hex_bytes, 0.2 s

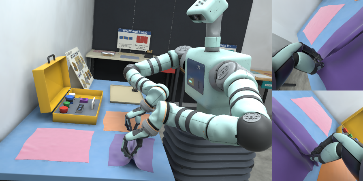R 28 448 916, 0 100 0, -100 0 -1, 0, tips 12 29 106, 17 40 105, 3 41 106. L 30 449 727, 0 100 0, 100 0 1, 0, tips 15 -36 102, 19 -48 104, 4 -46 104. Base. Camera 488, 3 28 96, 99 -11 0

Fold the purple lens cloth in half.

804802794800800800FFF800800800800800800800800800803800791800800800FF9800800800800800800800800800800800800
